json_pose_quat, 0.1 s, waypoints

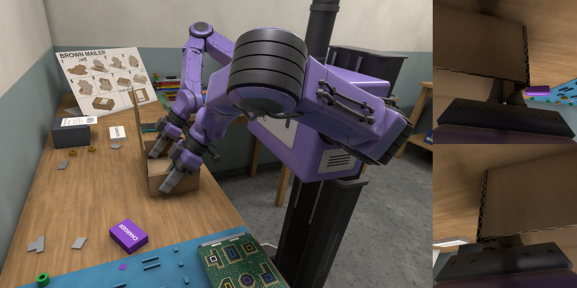R 441 -209 25, 58 1 -82, -3 100 0, 14. L 432 2 36, 59 4 -81, -4 100 1, 13. Base. Camera 503 572 455, -31 -84 -45, -95 31 6
{"right": {"position": [0.441, -0.209, 0.025], "rotation": [0.303, -0.014, 0.953, 0.003], "gripper": 0.014}, "left": {"position": [0.432, 0.002, 0.036], "rotation": [0.310, -0.017, 0.950, 0.013], "gripper": 0.013}, "base": [0.000, 0.000, 0.000]}

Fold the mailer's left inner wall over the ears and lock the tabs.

{"right": {"position": [0.443, -0.211, 0.020], "rotation": [0.312, -0.017, 0.950, -0.005], "gripper": 0.011}, "left": {"position": [0.434, 0.005, 0.032], "rotation": [0.308, -0.021, 0.951, 0.018], "gripper": 0.010}, "base": [0.000, 0.000, 0.001]}
